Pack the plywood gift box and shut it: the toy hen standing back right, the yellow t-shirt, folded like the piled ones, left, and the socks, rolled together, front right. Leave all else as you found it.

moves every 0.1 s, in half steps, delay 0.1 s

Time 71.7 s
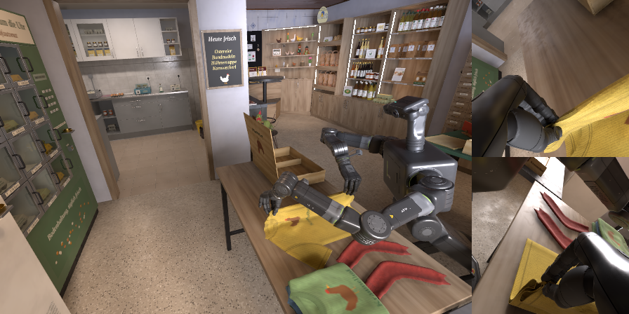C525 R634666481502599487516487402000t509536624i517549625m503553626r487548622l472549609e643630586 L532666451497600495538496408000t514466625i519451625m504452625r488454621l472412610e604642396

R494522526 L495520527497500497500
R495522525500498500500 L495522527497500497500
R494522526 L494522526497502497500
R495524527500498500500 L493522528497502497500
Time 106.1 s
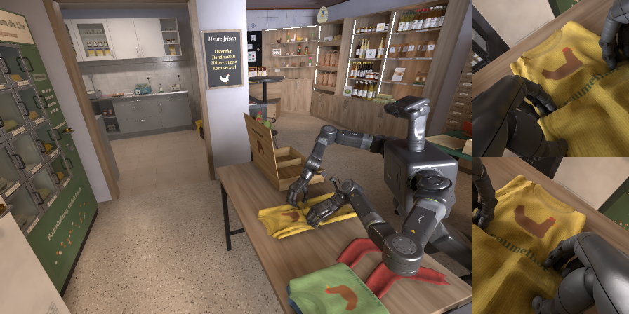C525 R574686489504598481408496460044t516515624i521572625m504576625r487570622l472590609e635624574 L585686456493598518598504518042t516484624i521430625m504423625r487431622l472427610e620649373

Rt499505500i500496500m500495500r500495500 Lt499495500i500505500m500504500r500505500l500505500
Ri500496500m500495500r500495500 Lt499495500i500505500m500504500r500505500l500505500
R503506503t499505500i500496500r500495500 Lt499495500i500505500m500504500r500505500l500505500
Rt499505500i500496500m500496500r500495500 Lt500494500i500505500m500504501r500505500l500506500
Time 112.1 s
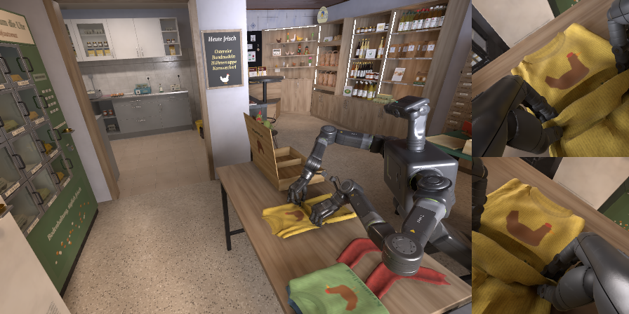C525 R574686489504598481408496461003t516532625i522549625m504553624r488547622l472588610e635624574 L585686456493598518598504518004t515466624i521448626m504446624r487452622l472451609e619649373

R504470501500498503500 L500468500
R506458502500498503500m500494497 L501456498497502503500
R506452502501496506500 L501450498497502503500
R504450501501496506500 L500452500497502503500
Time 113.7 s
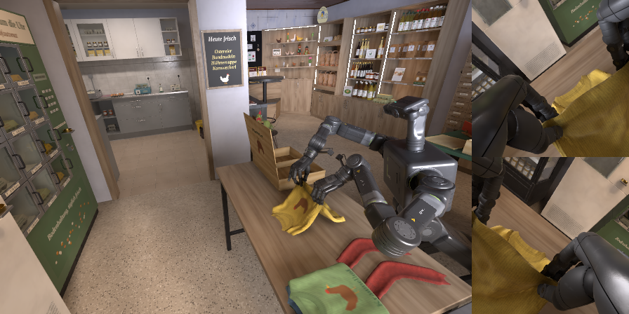C525 R574653489493598482413486452003t516533625i522550626m503553624r488547622l472588610e640608576 L584653455484598511599515509004t516466624i521448626m504446624r487452622l472451609e614633377

R503454503498496506500 L502454501e502458501
R502452501 L503452500499502504500e503458500
R503452500499496504500 L504452501498504506500e503462500
R504454501501496506500 L503452503498504506500e504460498
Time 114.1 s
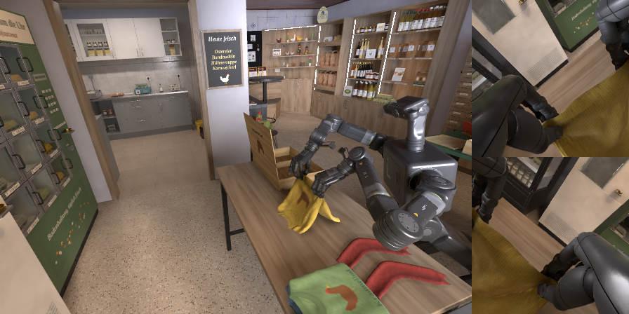C525 R574644489491598481415482451003t516533625i522550626m503553624r488547622l472588610e641605577 L584644455482598510598518507004t516466624i521448626m504446624r487452622l472451609e614625377

R504452501499496507500 L503454503498504506500e504462501
R503452503499496507500e508480499 L503452503496504505500e506460499
R503454503498496506500 L504454501496504505500e507462501
R504452501498496506500 L502452501499504504500e507468501
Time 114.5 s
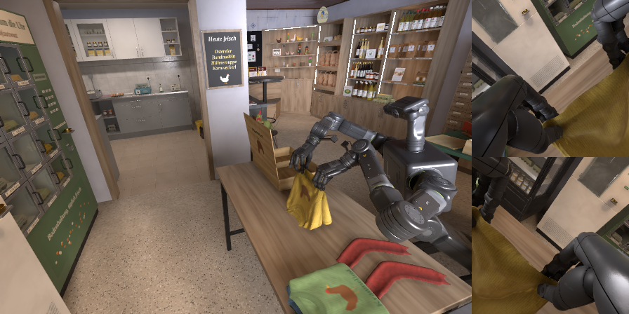C525 R574635489487597480417478448003t516533625i522550626m503553624r488547622l472588610e643601577 L584635455478597509598521504004t516466624i521448626m504446624r487452622l472451609e615617377

R504454501499498504500 L504454501499504504500e504476501
R502452501499498504500 L503454503498504506500e502478504
R503454503498496506500 L504452501499502507500e506470502
R506452502496496507500 L506452502499502507500e513464497
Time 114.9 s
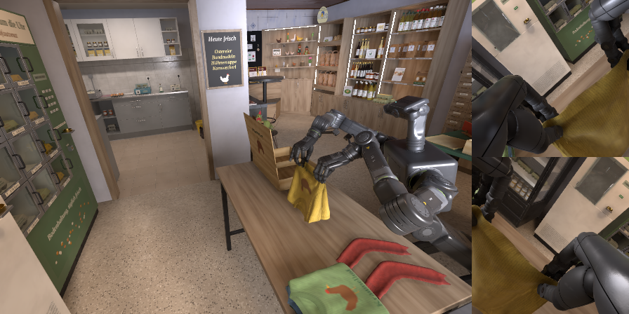C525 R574626489484597479419475447003t516533625i522550626m503553624r488547622l472588610e644598577 L584626455475597508597525501004t516466624i521448626m504446624r487452622l472451609e616612377

R507454504498496506500 L509454502499502507500e513466497
R509452502498496506500 L507454504499504507500e506476505
R507454504498496506500 L506452502499504507500
R507454504498498506500 L506454502498504506500
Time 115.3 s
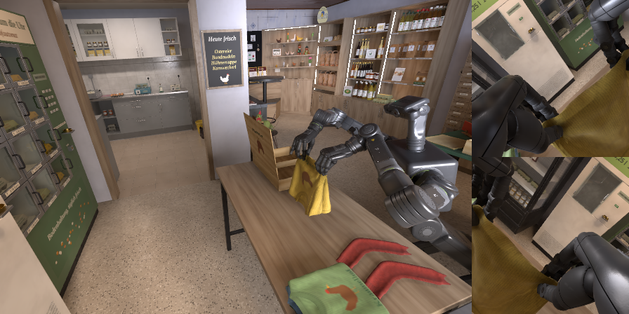C525 R575617489481595477422471445003t516533625i522550626m503553624r488547622l472588610e646596577 L584617455471595509596529499004t516466624i521448626m504446624r487452622l472451609e618606378

R507462504496498505500 L507462504499502504500e505480504
R506470502 L506470502499502504500e508480499
R503484503 L504484501
L503492500
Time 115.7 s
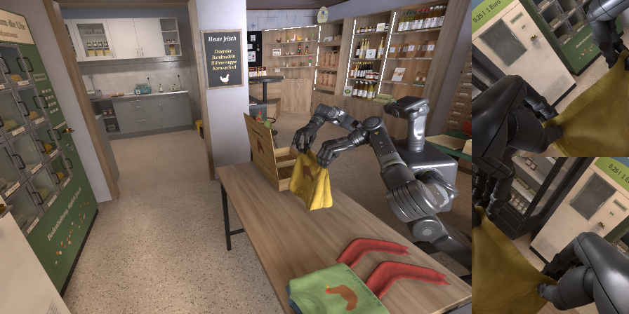C525 R575610489478594475423468445003t516533625i522551626m503553624r488547622l472588610e647595577 L585610456468594508595532497004t516466624i521448626m504446624r487452622l472451609e619602378

hold
hold
hold
hold
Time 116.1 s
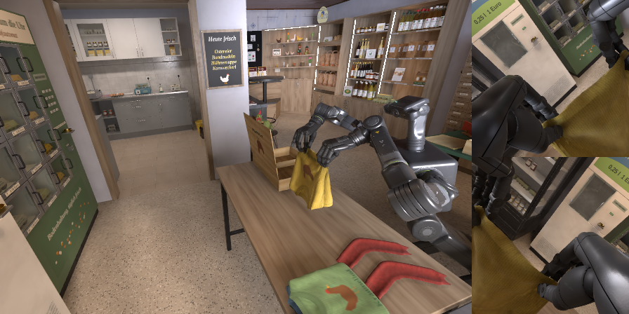C525 R575610489479594475423468445003t516533625i522551626m503553624r488547622l472588610e647595577 L585610456468594508595532497004t516466624i521448626m504446624r487452622l472451609e619603378

hold
hold
hold
hold
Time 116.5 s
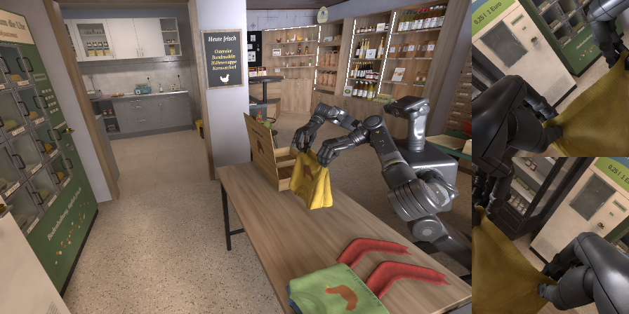C525 R575610489479594475423468445003t516533625i522551626m503553624r488547622l472588610e647595577 L585610455468594508595532497004t516466624i521448626m504446624r487452622l472451609e619603378

hold
hold
hold
hold
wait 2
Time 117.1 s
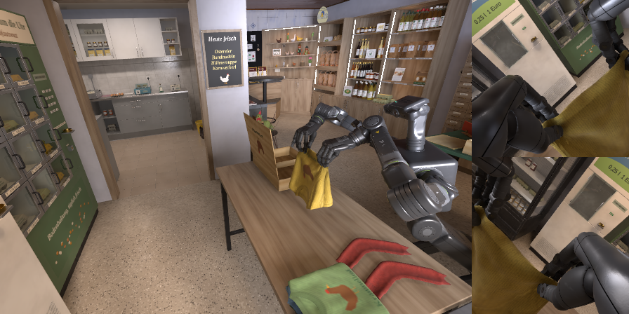C525 R575610489479594475423468445003t516533625i522551626m503553624r488547622l472588610e647595577 L585610455468594508595532497004t516466624i521448626m504446624r487452622l472451609e619603378

R507486511500504503500 L502486510500504503500
R509476521498508506500 L502474520502508504500
R514466533496512507500 L501466530501512506500
R518466538496514507500 L499466536501514508500
R518470541498516506500 L496472539501516508500
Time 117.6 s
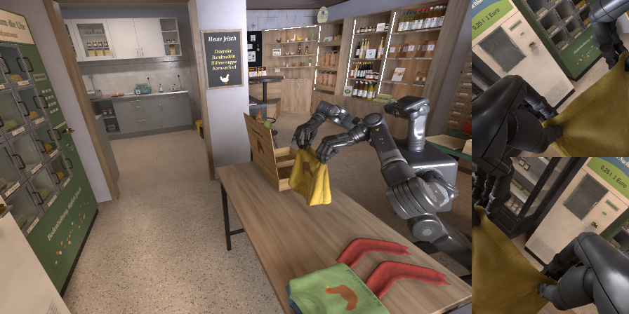C525 R576606493474593475421464450003t516533625i522551626m503553624r488547622l472588610e651593581 L585605459466594511593535492004t516466624i521448626m504446624r487452622l472451609e618601381

R518480541498518506500 L495480537501518506500
R516486540497520503500 L495486537500520503500
R516490540499520502500e532488521 L495490537502518504500
R518490541499518502500e534484518 L495492537502518504500
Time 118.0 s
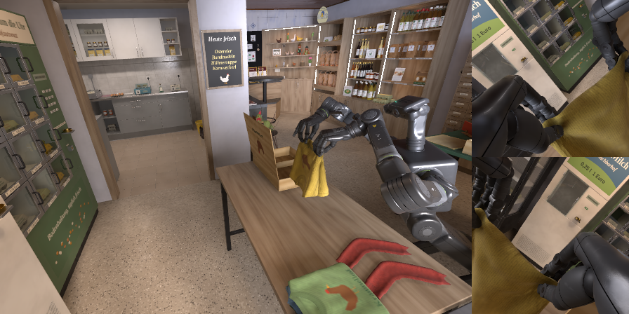C525 R579602501468592477416461461003t516534625i522551626m503553625r488547622l472588610e657591586 L583602467465592515591538480003t517465624i521448626m504446624r487452622l472451609e616601384

R519492542500518503500e533490520 L495492537500518503500
R519492542500518503500 L495492540500520503500e493500512
R518494538500518503500 L494494539502518501500
R516494534499516502500 L496496533503514503500
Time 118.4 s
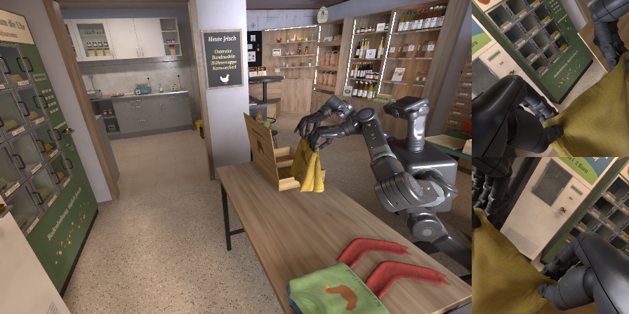C525 R582601510464591481413459472003t515534625i522551626m503553625r488547622l472588610e663589590 L581601475465592520587540469003t517465624i521448626m504446624r487453621l472451609e614601387

R512498526499512502500 L496498523502510501500
R507498514 L498498512500506503500
hold
hold
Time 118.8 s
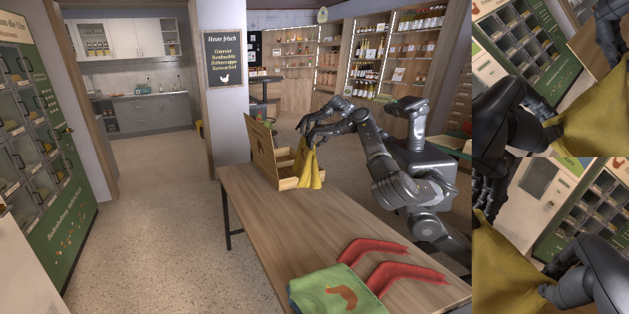C525 R584601514462591483412458479003t515534625i522551626m503553625r487547622l472588610e666589592 L580601479466591523584541464003t518465624i521447626m504446624r487453621l472451609e613602388

hold
hold
hold
hold
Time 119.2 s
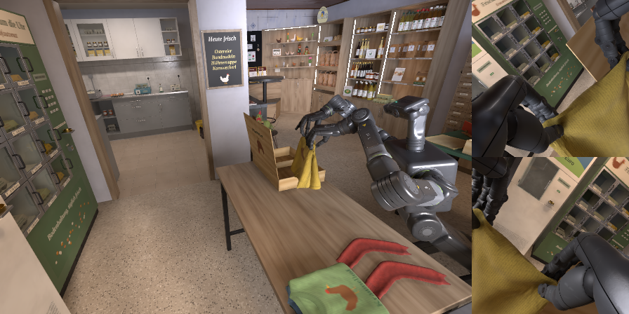C525 R584601514462591483412459479003t515534625i522551626m503553625r487547622l472588610e666589592 L580601479465591523584541464003t518465624i521447626m504446624r487453621l472451609e613602388

L504498498
hold
hold
hold
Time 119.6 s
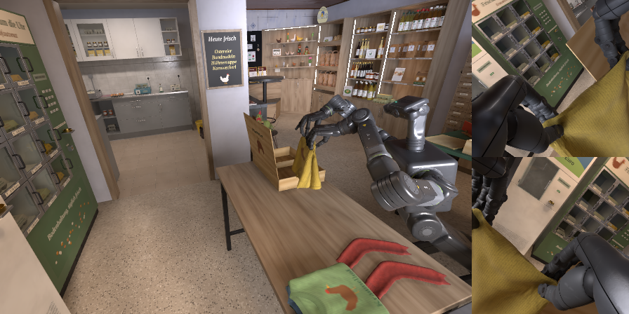C525 R584601514462591483412459479003t515534625i522551626m503553625r487547622l472588610e666589592 L581601479465591523584541464003t518465624i521447626m504446624r487453621l472451609e613602388

hold
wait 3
B500498501
B500493503
B500486507
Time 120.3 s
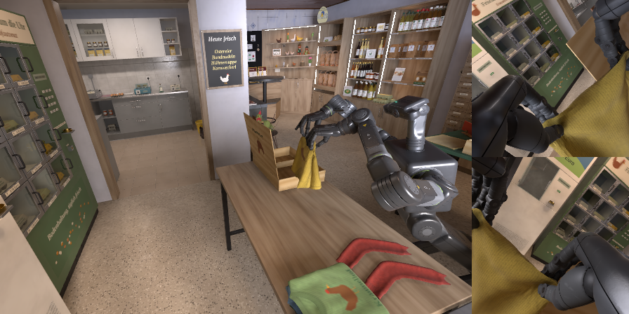C525 R584601514462591483412459478003t515534625i522551626m503553625r487547622l472588610e665589592 L581601479465591523584541465003t518465624i521447626m504446624r487453621l472451609e614602389

B501477510
B501468514
B501460517
B501454521
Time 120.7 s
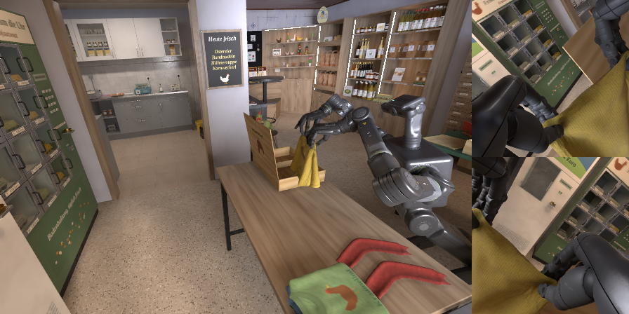C525 R585601522463591481412459475003t515534625i522551626m503553625r487547622l472588610e664590603 L583601487465591521585541468003t518465624i521447626m504446624r487453621l472451609e619601398

B502448523
B502442526
B502437528
B503435530
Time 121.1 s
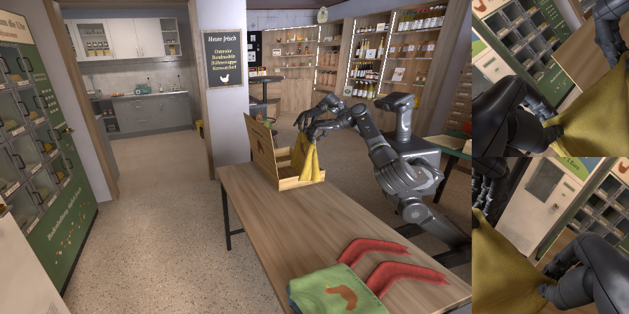C525 R586601536464591479415459468003t515534625i522551626m503553625r487547622l472588610e659589622 L587601501463591519588541474003t517465624i521447626m504446624r487453621l472451609e630602414

B503431531
B503429532
B503429532
B503429532
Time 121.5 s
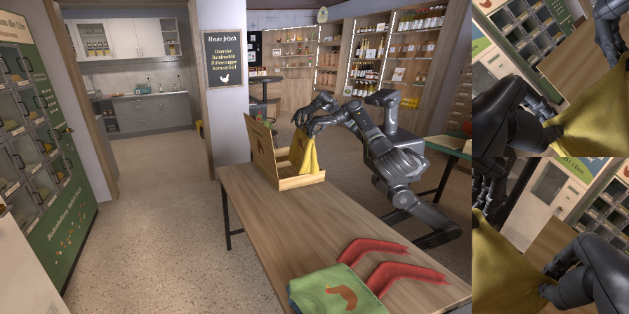C525 R586601554466591475418459461003t516534625i522551626m503553625r487547622l472588610e650589646 L590601519462591515590541482003t517465624i521447626m504446624r487453621l472451609e641602436

B503429532
B503432531
B503436529
B502441527
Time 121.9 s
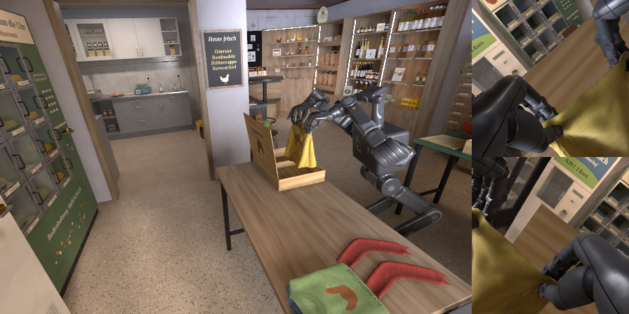C525 R584601571468591472422459453003t516534625i522551626m503553625r488547622l472588610e640589669 L592601537460591511591541491003t517465624i521447626m504446624r487453621l472451609e650602459

B502446525
B501452522
B501457519
B501465515
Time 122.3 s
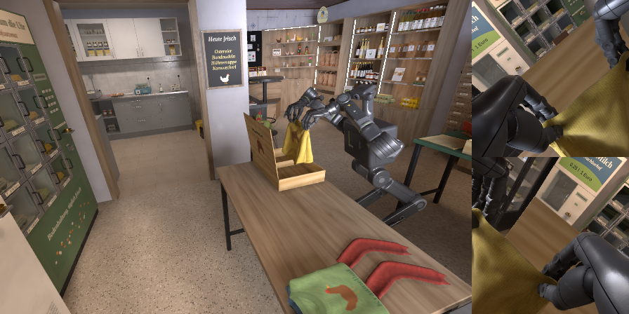C525 R582601583470591470425459448003t516534625i522551626m503553625r488547622l472588610e631589684 L592601549460591509591541497003t517465624i521447626m504446624r487453621l472451609e655602475

B501472512
B500481509
B500490505
hold
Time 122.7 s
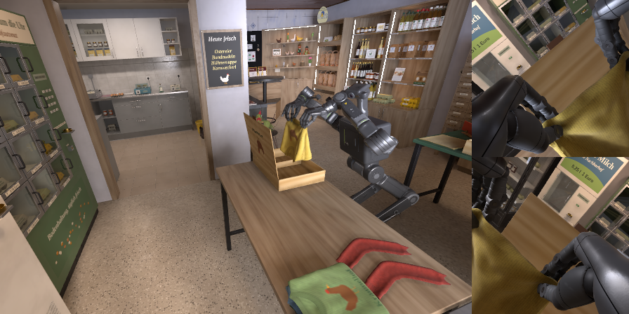C525 R581601589471591469427459446003t516534625i522551626m503553625r488547622l472588610e627589691 L592601555459591507591541499003t516465624i521447626m504446624r487453621l472451609e657602482

hold
hold
hold
hold
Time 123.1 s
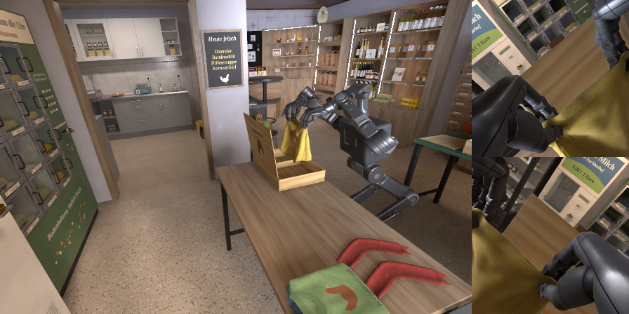C525 R581601588471591470427459446003t516534625i522551626m503553625r488547622l472588610e627589691 L592601554459591508591541499003t516465624i521447626m504446624r487453621l472451609e657602482

hold
hold
hold
hold
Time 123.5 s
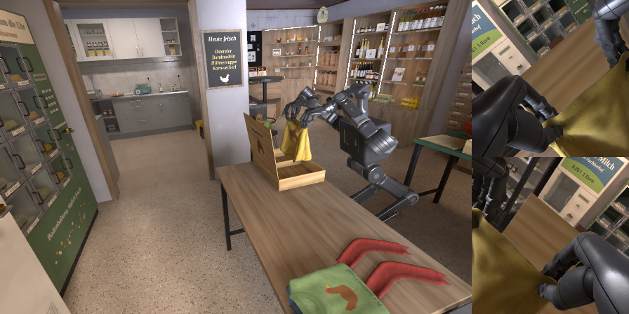C525 R581601588471591470427459446003t516534625i522551626m503553625r488547622l472588610e627589691 L592601554459591508591541499003t516465624i521447626m504446624r487453621l472451609e657602483

hold
hold
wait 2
R493498496 L490498497
R480500493 L478500492
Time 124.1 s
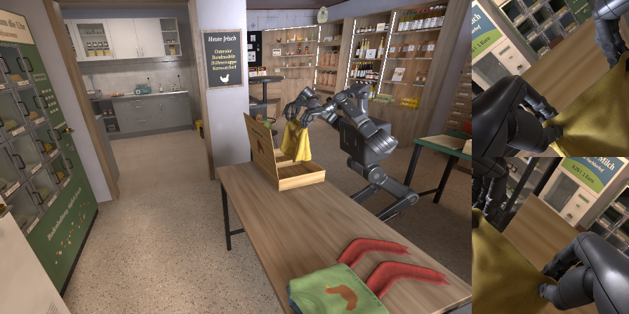C525 R581601588471591470427459446003t516534625i522551626m503553625r488547622l472588610e627589690 L591601554459591508591541499003t516465624i521447626m504446624r487453621l472451609e657602483

R466502490 L468502489
R461506488 L461504488
R462508486500502500500 L461508488500502500500
R463510488 L462510489
